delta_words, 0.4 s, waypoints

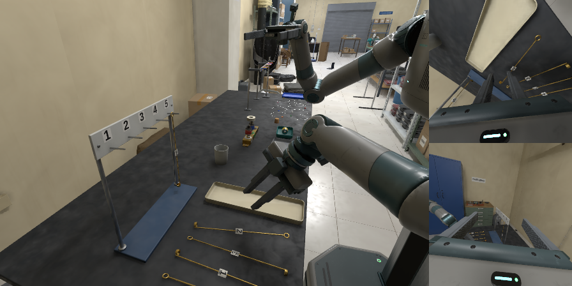R 171 27 903, -69 7 -72, -72 1 69, 128. L 100 426 512, -52 83 19, 36 42 -84, 39. Camera 528, -1 44 90, 100 1 0

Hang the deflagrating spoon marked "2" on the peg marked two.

R right 0 L right 46 down 36 near 37 tipnear 23 cw 25 tipleft 6 open 1
